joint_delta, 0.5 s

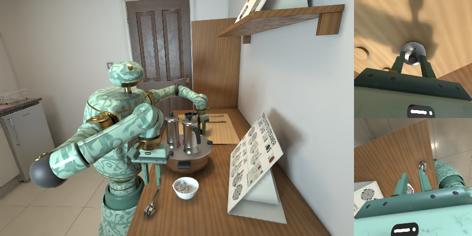R joints 106 82 -71 122 -139 145 -113, 398 -404 998, 0 -8 -100, -100 -10 0, 30. L joints 111 71 -103 119 -122 100 -114, 447 333 861, 0 0 -100, 75 -67 0, 40. Torso joints 218. Base. Camera 629 -876 1388, -26 91 -33, 96 26 -6

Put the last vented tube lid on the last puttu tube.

L499500500501500499501460 B500500500
